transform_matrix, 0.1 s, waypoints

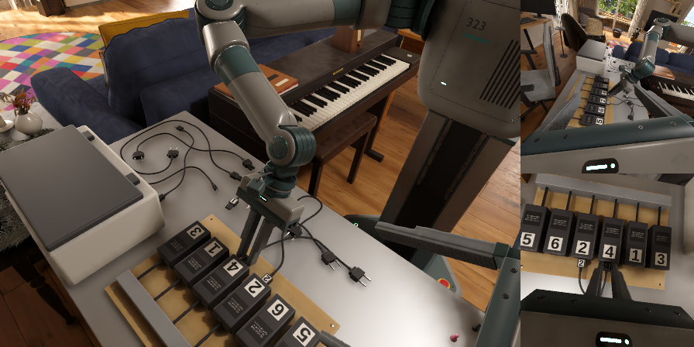R 639 -171 39, 41 0 -91, 0 -100 0, 18. L 695 66 310, -2 -88 -48, -93 -16 34, 128. Camera 913 102 647, -54 -49 -69, -70 71 4
right matrix: 0.913 0.001 0.408 0.639 0.001 -1.000 0.001 -0.171 0.408 -0.001 -0.913 0.039; gripper: 0.018
left matrix: 0.374 -0.927 -0.017 0.695 -0.446 -0.164 -0.880 0.066 0.813 0.336 -0.475 0.310; gripper: 0.128

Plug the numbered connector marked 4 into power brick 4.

right matrix: 0.903 0.001 0.429 0.637 -0.001 -1.000 0.003 -0.171 0.429 -0.003 -0.903 0.039; gripper: 0.000
left matrix: 0.373 -0.927 -0.017 0.696 -0.446 -0.163 -0.880 0.066 0.813 0.336 -0.475 0.309
